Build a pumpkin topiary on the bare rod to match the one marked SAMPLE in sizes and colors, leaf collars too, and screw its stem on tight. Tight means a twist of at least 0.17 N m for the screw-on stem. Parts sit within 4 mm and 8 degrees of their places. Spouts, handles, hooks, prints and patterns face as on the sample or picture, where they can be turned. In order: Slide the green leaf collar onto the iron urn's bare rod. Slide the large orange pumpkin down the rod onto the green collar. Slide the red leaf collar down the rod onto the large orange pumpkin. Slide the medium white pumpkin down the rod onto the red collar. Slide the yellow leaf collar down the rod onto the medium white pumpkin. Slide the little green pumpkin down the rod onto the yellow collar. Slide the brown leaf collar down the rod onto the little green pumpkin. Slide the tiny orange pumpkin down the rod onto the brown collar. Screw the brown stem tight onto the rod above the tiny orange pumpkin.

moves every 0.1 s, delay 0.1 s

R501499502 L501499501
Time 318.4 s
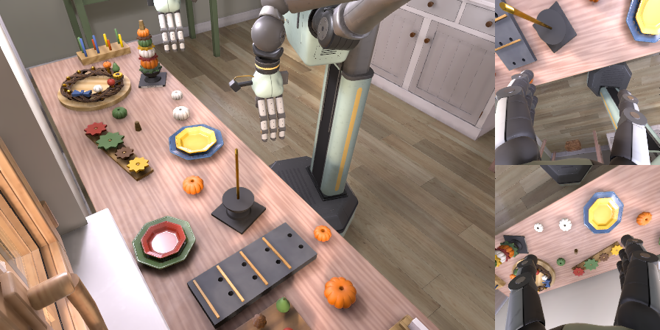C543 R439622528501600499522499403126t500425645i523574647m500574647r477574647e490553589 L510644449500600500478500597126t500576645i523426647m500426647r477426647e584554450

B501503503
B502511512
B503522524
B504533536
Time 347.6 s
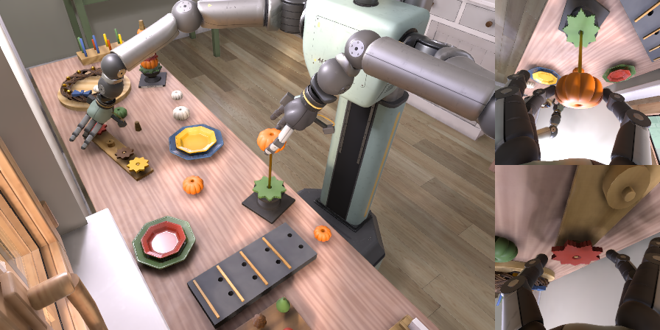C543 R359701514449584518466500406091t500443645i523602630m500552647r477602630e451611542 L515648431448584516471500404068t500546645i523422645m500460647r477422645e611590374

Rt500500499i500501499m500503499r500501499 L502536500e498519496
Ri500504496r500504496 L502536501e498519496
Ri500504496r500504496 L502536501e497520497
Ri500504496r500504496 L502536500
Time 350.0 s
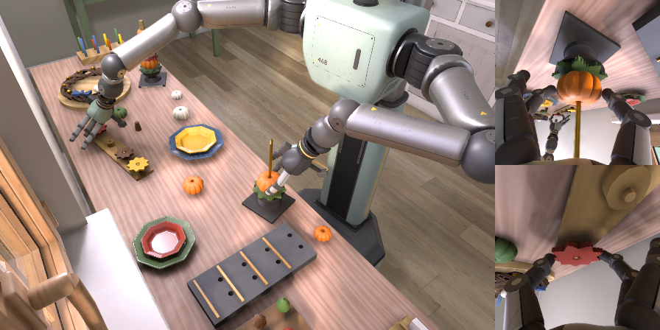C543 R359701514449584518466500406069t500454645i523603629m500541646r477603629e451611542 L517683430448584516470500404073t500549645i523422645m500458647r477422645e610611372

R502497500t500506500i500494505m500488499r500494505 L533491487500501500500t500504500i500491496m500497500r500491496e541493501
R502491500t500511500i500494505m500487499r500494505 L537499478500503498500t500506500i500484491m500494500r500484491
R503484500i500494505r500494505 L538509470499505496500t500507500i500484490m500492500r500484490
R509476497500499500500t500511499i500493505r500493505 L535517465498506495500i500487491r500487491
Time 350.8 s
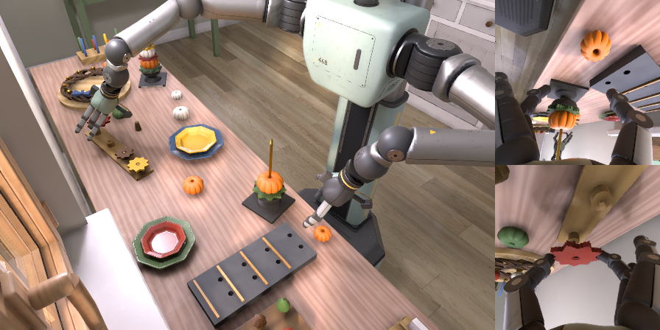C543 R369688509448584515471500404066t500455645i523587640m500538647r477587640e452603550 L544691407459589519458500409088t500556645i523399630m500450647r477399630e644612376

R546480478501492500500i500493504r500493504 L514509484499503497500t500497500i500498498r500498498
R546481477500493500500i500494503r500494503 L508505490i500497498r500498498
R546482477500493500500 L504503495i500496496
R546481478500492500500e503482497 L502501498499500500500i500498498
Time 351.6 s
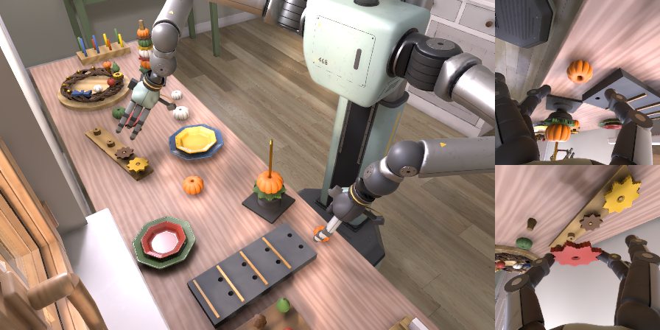C543 R408672488445583503495500400066t500454645i523579645m500538647r477579645e455588555 L549695400462591519455500411086t500553645i523397629m500450647r477401632e649613378

R545481478500492500500e511469479
R545481478500492500500e513469478
R545481478500492499500e516468476
R545481478500492499500e517471476
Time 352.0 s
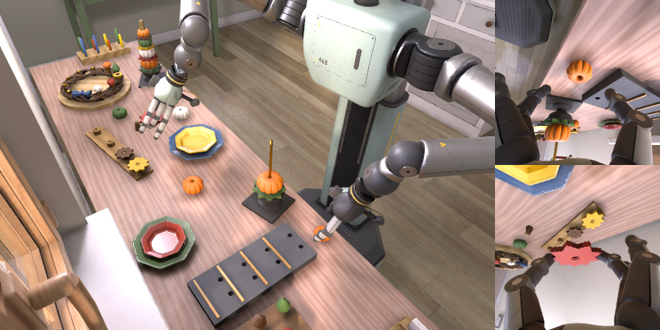C543 R428664478445584496506500400066t500454645i523579645m500538647r477579645e459574547 L549695400462591519455500411086t500553645i523397629m500450647r477398629e649613378

R545481478500493500500e520469474
R545481478500493500500e521473474
R546481477500492500500e521477476
R545482478500492499500e526474477
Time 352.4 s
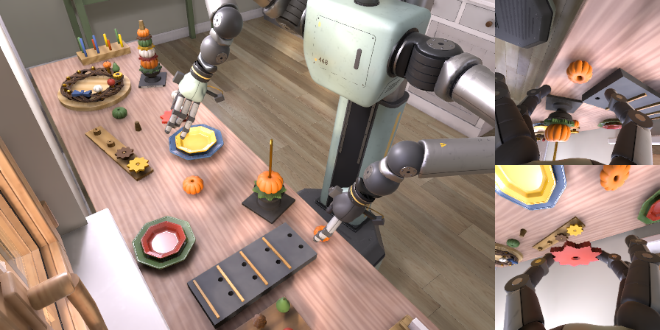C543 R448656467446583490517500402066t500454645i523579645m500538647r477579645e468561537 L549695400462591519455500411086t500553645i523397629m500450647r477398629e649613378

R545483478500492499500e527475476
R546484477500492500500e524482476
R546485477500492500500e528482477
R545486477500492500500e534479478
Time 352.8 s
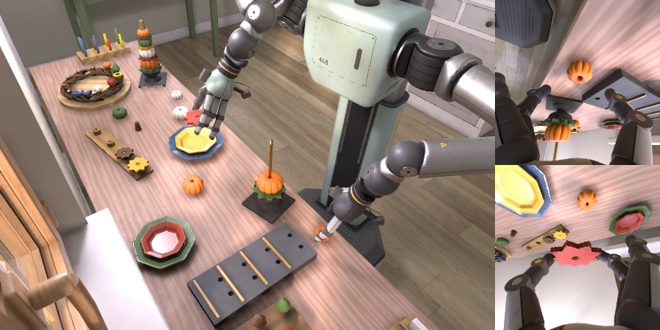C543 R468649456448584484529500404066t500454645i523579645m500538647r477579645e479551526 L549695400462591519455500411086t500553645i523397629m500450647r477398629e649613378

R546487477500492500500e531483479
R547489477500492499500e527490478
R547491477500492499500e525494478 L500499502
R546492476499492500500e525496477
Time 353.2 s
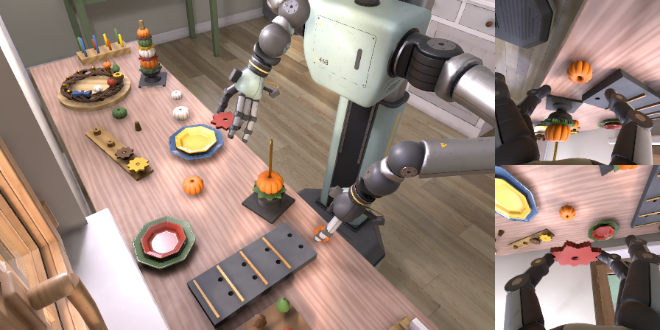C543 R488644445450584478541501409066t500454645i523579645m500538647r477579645e493543517 L549695400462591519455500411086t500553645i523397629m500450647r477398629e649613378

R546493477499492500500e525497477
R543494479500493500500e524498479
R537496482500494499500e522500482
R528497486500495499500
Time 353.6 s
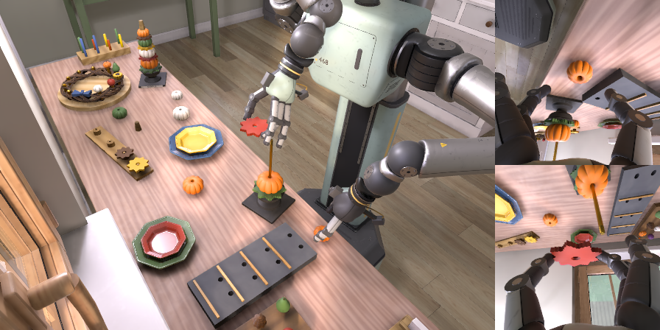C543 R507641435453584473550501414066t500454645i523579645m500538647r477579645e504542507 L549695400462591519455500411086t500553645i523397629m500450647r477398629e648613378

R519497491499497500500
R512498496499498500500
R507499498
hold
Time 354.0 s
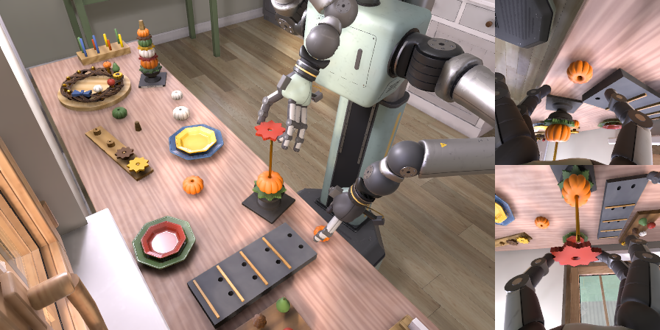C543 R515641431454584471554500416066t500454645i523579645m500538647r477579645e510542503 L549695400462591519455500411086t500553645i523397629m500450647r477398629e648613378

hold
hold
hold
R500499502
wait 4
R499500502 L499499502
R499500503
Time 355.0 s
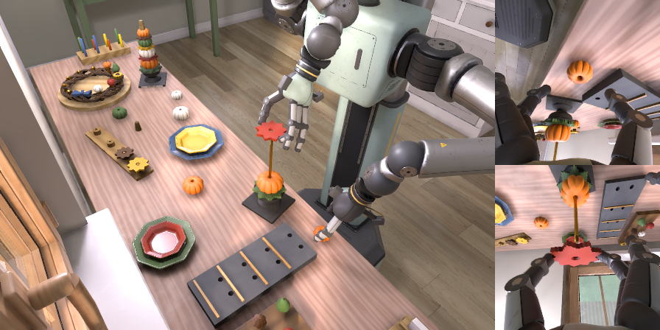C543 R515640431454584470554500416066t500454645i523579645m500538647r477579645e510542503 L549695400462591519455500411086t500553645i523397629m500450647r477398629e648613378

hold
hold
hold
R501504501
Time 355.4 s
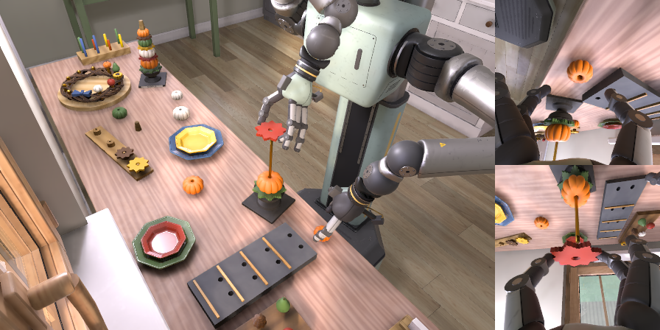C543 R515641431454584470554500416066t500454645i523579645m500538647r477579645e510542503 L549695400462591519455500411086t500553645i523397629m500450647r477398629e648613378

R502509501
R502511501
R501511501
R500510501
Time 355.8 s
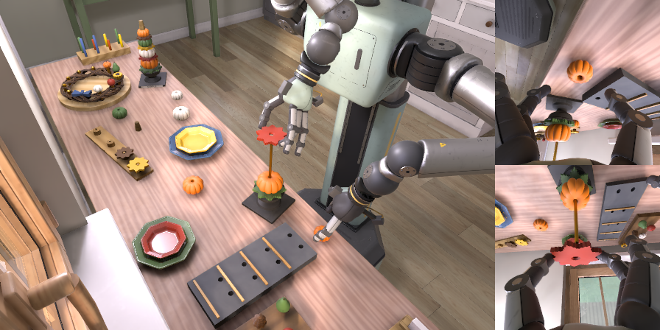C543 R516645431454584470554500416066t500454645i523579645m500538647r477579645e510543501 L549695400462591519455500411086t500553645i523397629m500450647r477398629e648613378

R500508501
R500511502
R500516502500499500500
R500524502e502511486
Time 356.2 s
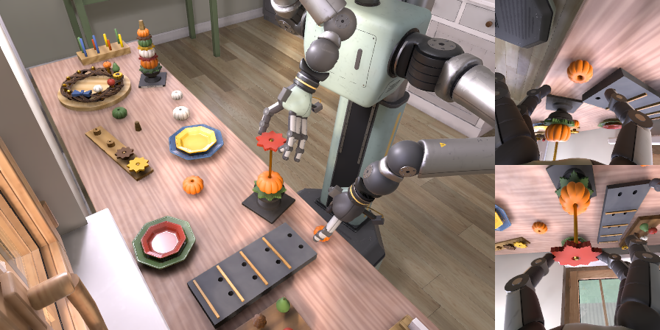C543 R516650431454584470554500416066t500455645i523579645m500538647r477579645e509545498 L549695400462591519455500411086t500553645i523397629m500450647r477398629e648613378

R500531502e503514482
R500534502e502518479
R500536502e501521478
R500535502e502522479
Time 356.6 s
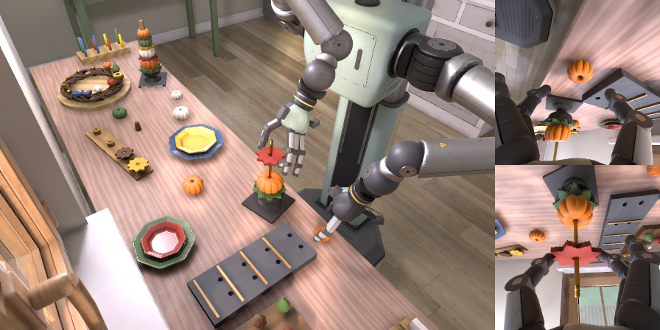C543 R516663431454584470555500416066t500455645i523579645m500538647r477579645e510551491 L549695400462591519455500411086t500553645i523397629m500450647r477398629e648613378

R500532501e496526479
R500526501e489527482
R500520502e492522487
R500512502
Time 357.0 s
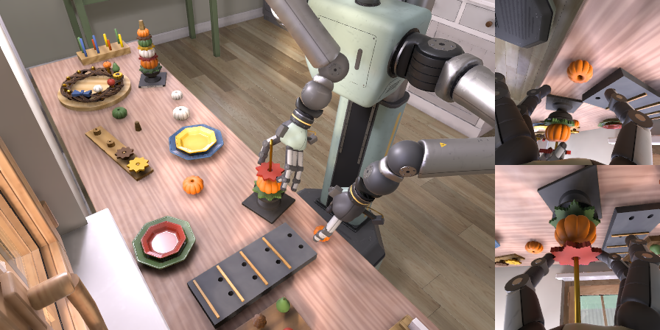C543 R516677431454584470554500416066t500454645i523579645m500538647r477579645e508561482 L549695400462591519455500411086t500553645i523397629m500450647r477398629e648613378

R500506502
hold
R500500501
hold
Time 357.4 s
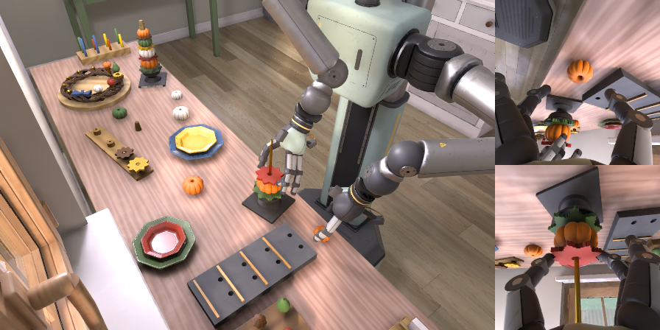C543 R516679431454584470554500416066t500455645i523579645m500538647r477579645e508565480 L549695400462591519455500411086t500553645i523397629m500450647r477398629e648613378

hold
Rt500507499i500499500m500489499r500499500
R500498502t500502500m500496500
Rt500499500i500501500m500501500r500501500
R500498501i500501500r500501500
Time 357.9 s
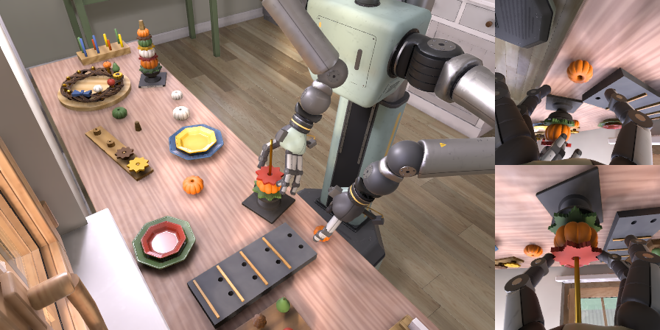C543 R516679431454584470554500416067t500454645i523578645m500539647r477578645e508565480 L549695400462591519455500411086t500553645i523397629m500450647r477398629e648613378

R500498501
R501496501t500499501m500501500
R501491502t500497501m500503500
R501484502t500495501m500504500
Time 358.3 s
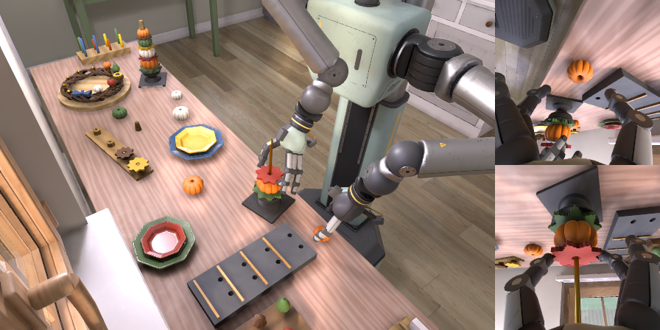C543 R516678431454584470555500416070t500453646i523579645m500541647r477579645e508564481 L549695400462591519455500411086t500553645i523397629m500450647r477398629e648613378

R501473503t500494500i500505497m500504500r500505497
R502463503t500492500i500514492m500506500r500514492
R501454503t500492499m500509500e499473524
R502449503i500513491r500513491e508466530
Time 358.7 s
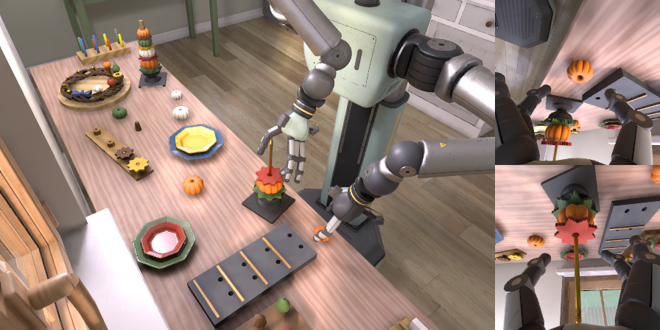C543 R516665431454584470555500416082t500446646i523587641m500546647r477587641e506558486 L549695400462591519455500411086t500553645i523397629m500450647r477398629e648613378

R502446503i500512491r500512491e514463533
R500447505t500499499e508470534
R489457514500498500500t500501499e490479537
R475471524501495500500t500502500i500503497r500503497e474487541
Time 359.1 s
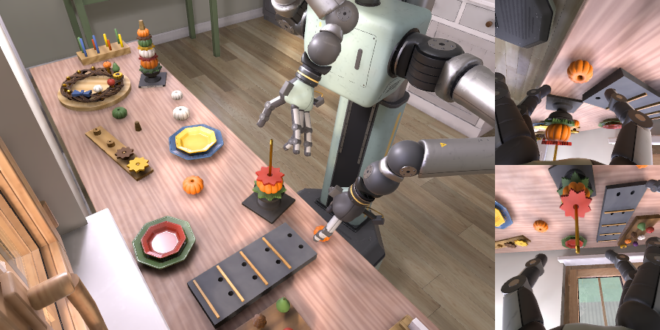C543 R516643432455584470555500417093t500441645i523600631m500552647r477600631e510543501 L549695400462591519455500411086t500553645i523397629m500450647r477398629e648613378

R463488531501493499500t500502500e463495543
R458502535501492499500t500503500e459503543
R458508536501492500500e456511544
R459508536501491500500e453519548 L501499501
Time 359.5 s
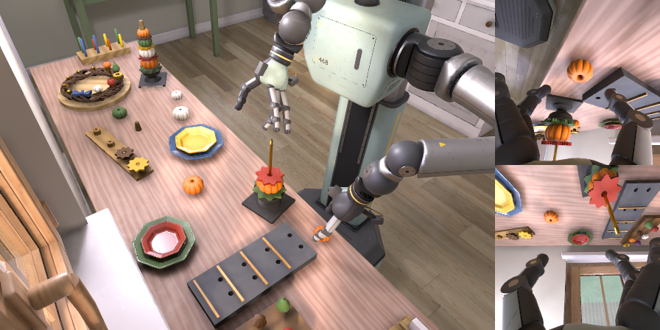C543 R500639446459584466564500423091t500444645i523602629m500552647r477602629e495540520 L549695400462591519455500411086t500553645i523397629m500450647r477398629e648613378

R458508536501491500500e455523553
R458509537501492500500e462526557
R459510538501492500500e467531561
R460511538501492500500e472536565
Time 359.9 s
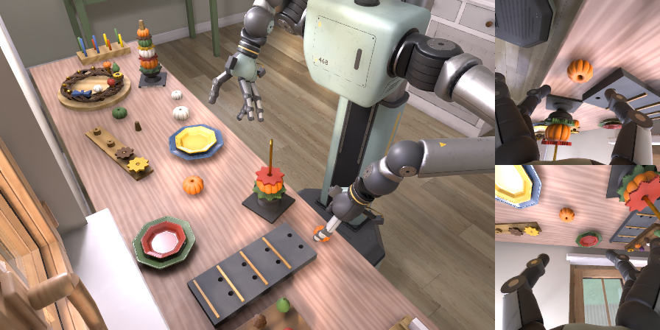C543 R482643461464585461574501433090t500445645i523602629m500552647r477602629e477550544 L549695400462591519455500411086t500553645i523397629m500450647r477398629e648613378

R463513539501491500500e479541566
R465516540501491500500e484549567
R467518541501491500500e490558565
R469520542501491499500
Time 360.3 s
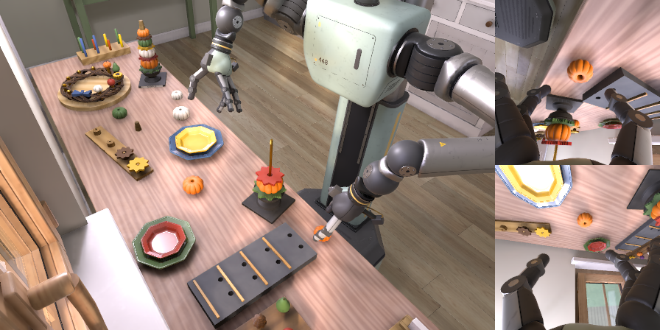C543 R466649477470585457582500443090t500445645i523602629m500552647r477602629e467568573 L549694400462591519455500411086t500553645i523397629m500450647r477398629e648613378

R472522542501491500500
R475524543501491500500
R477526544501491500500
R480527543501491500500
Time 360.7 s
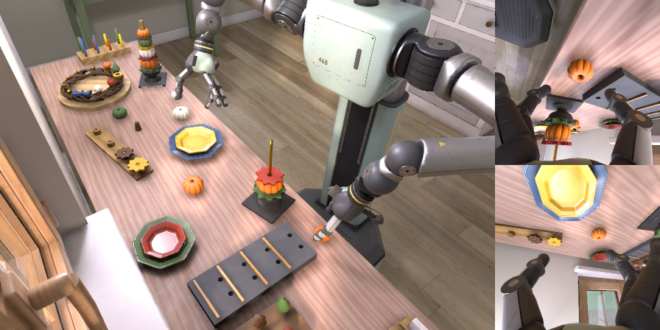C543 R454659496477586454589500455090t500445645i523602629m500552647r477602629e470596599 L549694400462591519455500411086t500553645i523397629m500450647r477398629e648613378

R481528543501491500500e529548532
R482529543502492500500e530535526
R483529544502492500500e530525522
R482528542501491500500e528518519
